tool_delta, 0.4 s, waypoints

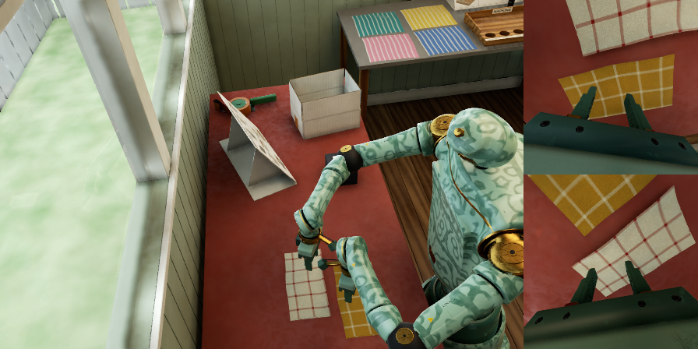R 26 1279 892, 1 100 -1, -38 0 -92, 51. L 138 1281 770, 1 100 0, 39 0 92, 51. Base. Camera 1353, -8 70 71, 99 11 0

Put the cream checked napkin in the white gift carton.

R497538508500499452503 L481525509500500452503 B500500500
